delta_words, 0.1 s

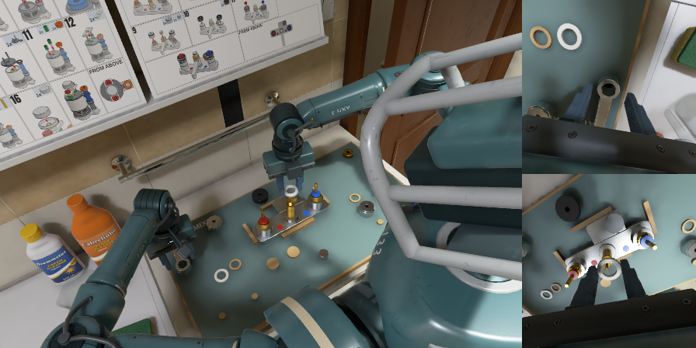R 9 685 607, 0 100 1, 96 -1 28, 34. L -267 756 464, 0 100 0, -89 0 -45, 50. Base. Camera 1661, -7 72 69, 100 9 0

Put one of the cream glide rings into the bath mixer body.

R left 2 down 22 near 8 tipaway 0 close 34 L right 0 tipaway 0 B500500500
